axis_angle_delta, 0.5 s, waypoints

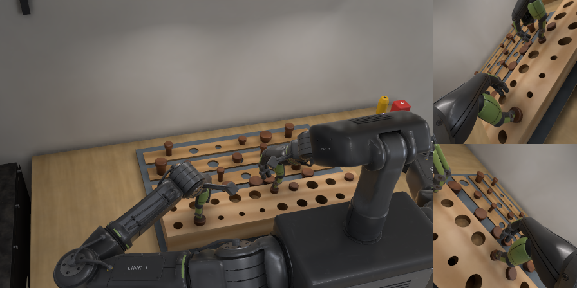R 462 -19 108, 4 1 -100, 96 29 4, 27, tips 16 26 125, 24 67 126, 6 68 126, -10 40 66, -21 40 59. L 406 197 108, 5 -2 -100, -90 44 -5, 43, tips 15 -18 124, 24 -75 125, 6 -75 125, -10 -40 66, -22 -39 59. Base. Camera -486 434 1035, 75 -23 -61, -27 -96 3

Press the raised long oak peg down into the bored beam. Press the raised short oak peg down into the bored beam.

right position: 0.1 -0.1 0.0; rotation: -0.18 -0.98 0.10 0.4; gripper: 3.6; thumb: -0.2 -0.8 0.0; index: 0.0 0.5 0.0; middle: 0.0 0.4 0.0; ring: 0.0 0.0 0.0; little: -0.1 0.0 -0.1
left position: 0.0 0.1 -1.3; rotation: -0.05 -0.99 0.11 0.4; gripper: 4.9; thumb: -0.1 0.4 0.1; index: 0.0 -0.6 0.0; middle: 0.0 -0.6 0.0; ring: 0.0 0.0 0.0; little: 0.0 0.0 0.0
base: 0.0 0.0 0.0
